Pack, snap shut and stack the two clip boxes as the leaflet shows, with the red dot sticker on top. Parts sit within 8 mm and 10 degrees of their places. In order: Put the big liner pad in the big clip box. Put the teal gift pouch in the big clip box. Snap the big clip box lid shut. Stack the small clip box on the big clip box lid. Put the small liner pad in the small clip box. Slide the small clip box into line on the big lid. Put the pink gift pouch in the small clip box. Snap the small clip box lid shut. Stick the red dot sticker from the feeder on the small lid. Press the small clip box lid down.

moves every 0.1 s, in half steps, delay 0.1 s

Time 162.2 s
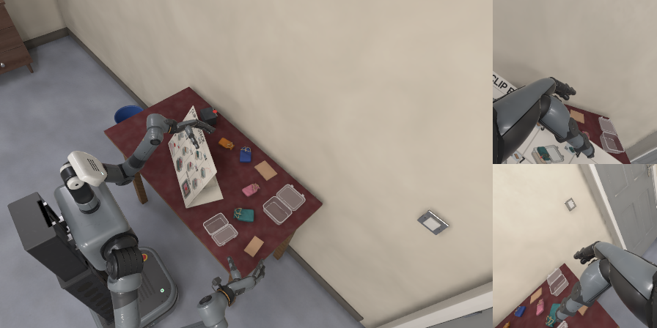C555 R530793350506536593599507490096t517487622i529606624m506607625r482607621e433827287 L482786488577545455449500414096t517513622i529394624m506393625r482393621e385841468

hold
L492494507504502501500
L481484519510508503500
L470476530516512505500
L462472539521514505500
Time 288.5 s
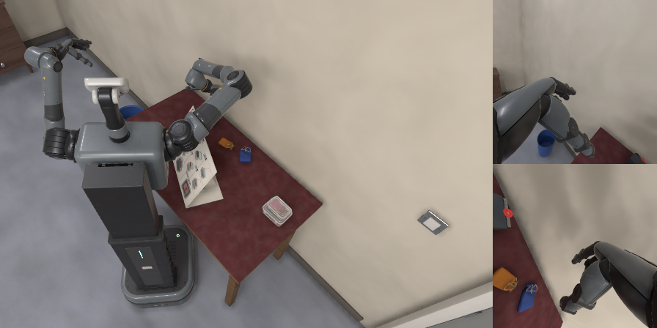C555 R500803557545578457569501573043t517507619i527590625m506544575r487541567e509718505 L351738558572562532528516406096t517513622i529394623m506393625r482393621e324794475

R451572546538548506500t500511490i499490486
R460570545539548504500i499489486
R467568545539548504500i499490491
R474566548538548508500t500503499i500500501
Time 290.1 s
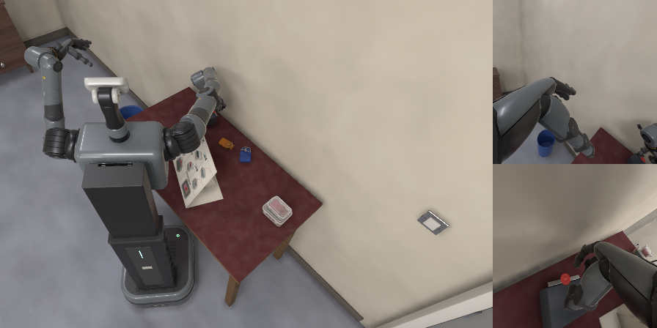C555 R489845590492600503595509469020t517521607i526572609m506544575r487540567e484756518 L351739558572562532528516406096t517513622i529394623m506393625r482393621e324794475

hold
R499498502
hold
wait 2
R502516501500498500500
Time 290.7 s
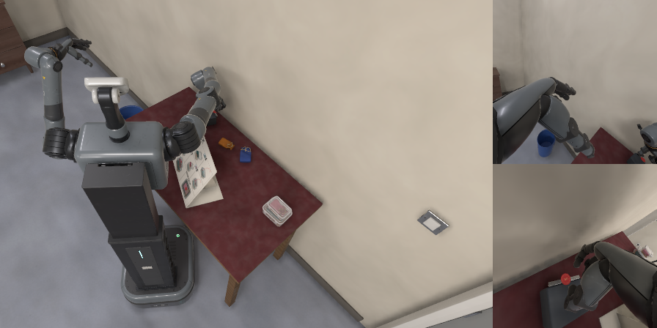C555 R488845590492600503595509469021t517520607i526572609m506544575r487540567e484756518 L351739558572562532528516405096t517513622i529394623m506393625r482393621e324794475

R502530501
R503532500500498500500
R503526500
R503516500
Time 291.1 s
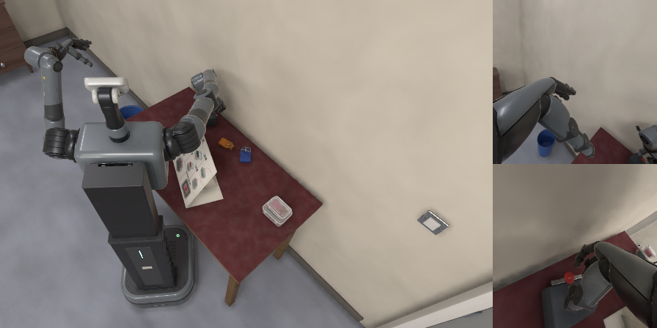C555 R489850591492600503595509471021t517520607i526572609m506544575r487540567e480761518 L351739558572562532528516406096t517513622i529394623m506393625r482393621e324794475

hold
hold
hold
R500500500
R500504500
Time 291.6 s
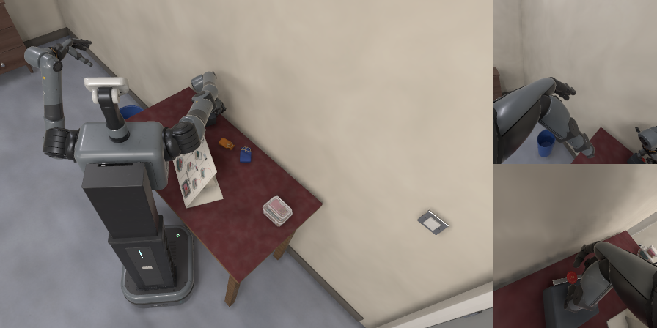C555 R489852591492600503595509471021t517520607i526572609m506544575r487540567e480762518 L351739558572562532528516406096t517513622i529394623m506393625r482393621e324794475

R500506500
R498506499
R498508499
R500508500
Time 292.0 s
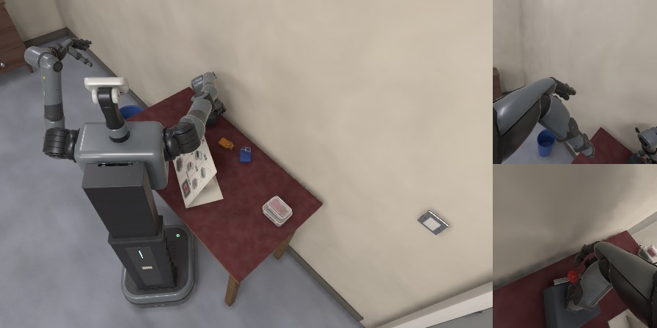C555 R489853591492600503595509471021t517520607i526572609m506544575r487540567e478763518 L351739558572562532528516406096t517513622i529394623m506393625r482393621e324794475

R500508500
Rt500500501
hold
hold
Rt500504501i499495500
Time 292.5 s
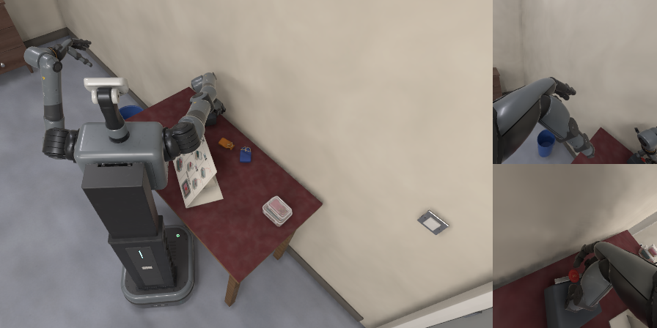C555 R489853591492600503595509471020t517521606i526572609m506544575r487540567e478763518 L351739557572562532528516406096t517513622i529394623m506393625r482393621e324794475

R503506500t501510501i499489500
R504506498t501511501i499489500
R507508498i500498500
R505508496t501497500i500500499
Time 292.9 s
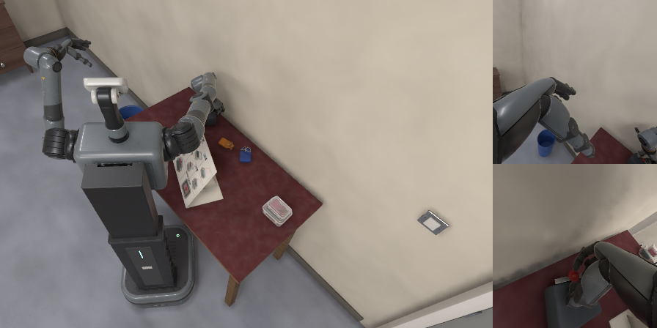C555 R489853591492600503595509471010t517528607i526564609m506544575r487540567e478763518 L350739557572562532528516406096t517513622i529394623m506393625r482393621e324794475

Rt501497499i500499498m500500497r500500498
R504508498498500499500r500500497
Rt500502500i500496499m500500497r500500497
Rm500500497r500500497
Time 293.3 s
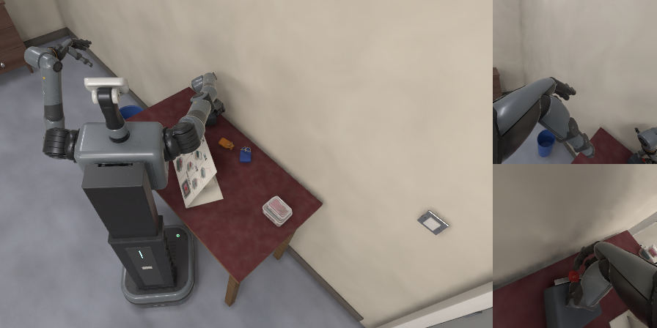C555 R489853591492600503595509471011t517525606i525563608m506544572r487541564e478763518 L351739557572562532528516406096t517513622i529394623m506393625r482393621e324794475

Rm500500497r500500497
Rt500502501i500497500m500500497
Rr500501498
Ri500496499r500501499
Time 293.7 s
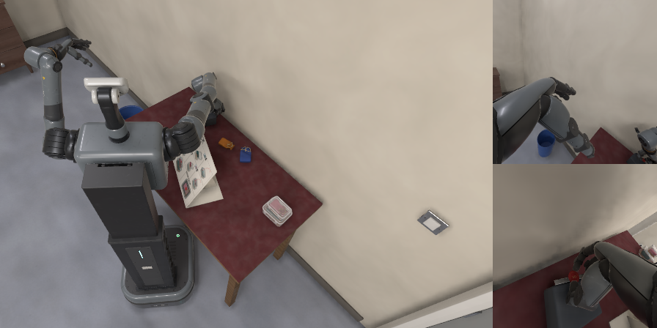C555 R489853591492600503595509471009t517528607i525563608m506544568r487541561e478763518 L351738557572562532528516406096t517513622i529394623m506393625r482393621e324794475

hold
hold
R502504497
R502500497m500500499
R501494498t500502499r500500499
